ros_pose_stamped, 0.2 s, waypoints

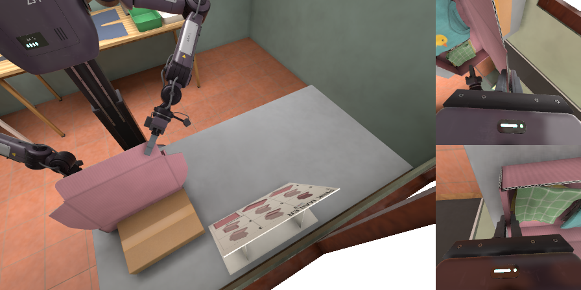R 403 -177 66, 42 1 -91, -2 100 0, 9. L 481 126 318, 49 -71 -50, 69 -2 72, 9. Base. Camera 929 186 885, -51 23 -83, 47 88 -4
right_pose: {position: {x: 0.4026, y: -0.1774, z: 0.0658}, orientation: {x: -0.007, y: 0.977, z: 0.003, w: 0.215}}
right_gripper: {position: 0.0095}
left_pose: {position: {x: 0.4814, y: 0.1265, z: 0.3184}, orientation: {x: 0.715, y: 0.488, z: 0.003, w: 0.501}}
left_gripper: {position: 0.0087}
base: {forward: 0.0000, left: 0.0000, turn_left: 0.000}

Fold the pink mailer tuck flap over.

right_pose: {position: {x: 0.4017, y: -0.1792, z: 0.0658}, orientation: {x: -0.015, y: 0.977, z: 0.003, w: 0.214}}
right_gripper: {position: 0.0064}
left_pose: {position: {x: 0.4818, y: 0.1265, z: 0.3186}, orientation: {x: 0.713, y: 0.483, z: 0.012, w: 0.509}}
left_gripper: {position: 0.0086}
base: {forward: 0.0001, left: 0.0006, turn_left: -0.001}
